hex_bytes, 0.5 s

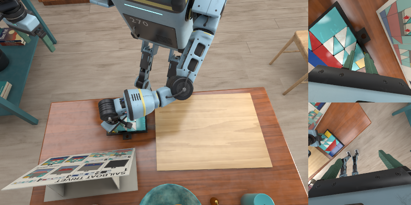R -450 510 516, 0 100 0, -91 0 41, 110. L -197 867 302, 1 100 -1, -65 0 -76, 30. Camera 918, -2 89 45, 100 2 0

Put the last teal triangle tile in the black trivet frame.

800800800800800800000803801878800800800C48
